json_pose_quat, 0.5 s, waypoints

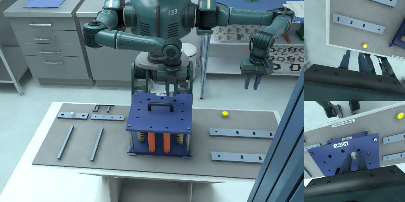R 410 72 205, -1 -1 -100, 0 100 -1, 19. L 357 395 209, 0 0 -100, -1 -100 0, 26. Base. Camera 1233 99 901, -74 -10 -67, -10 99 -4
{"right": {"position": [0.410, 0.072, 0.205], "rotation": [0.003, -0.001, -1.000, 0.004], "gripper": 0.019}, "left": {"position": [0.357, 0.395, 0.209], "rotation": [0.000, 1.000, -0.003, 0.001], "gripper": 0.026}, "base": [0.000, 0.000, 0.000]}

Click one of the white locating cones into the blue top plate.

{"right": {"position": [0.413, 0.087, 0.193], "rotation": [0.002, -0.001, -1.000, 0.000], "gripper": 0.000}}
